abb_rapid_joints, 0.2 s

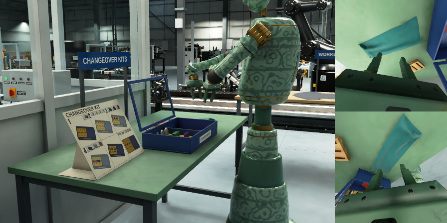R joints 63 36 -80 73 118 -97 -73, 455 -205 183, -24 23 -94, -69 -72 0, 50. L joints 47 -1 -81 90 64 -105 82, 357 -108 181, 25 -15 -96, 57 82 3, 50. Torso joints 519. Base. Camera -100 2101 504, 31 -93 -17, -95 -32 -1
T_ROB_R: MoveAbsJ [62.6,35.7,-79.6,73.2,118.2,-96.7,-73.0], vmax, fine, tool0;
T_ROB_R: g_MoveTo 49.6;
T_ROB_L: MoveAbsJ [46.6,-1.1,-80.6,89.7,64.3,-105.4,81.7], vmax, fine, tool0;
T_ROB_L: g_MoveTo 50.2;
Set_torso [518.9];
Set_base [0.0,0.0,0.0];

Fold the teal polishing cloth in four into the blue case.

T_ROB_R: MoveAbsJ [64.0,31.6,-79.8,69.0,119.6,-101.4,-78.9], vmax, fine, tool0;
T_ROB_L: MoveAbsJ [45.9,-2.9,-80.4,89.0,62.2,-106.4,86.9], vmax, fine, tool0;
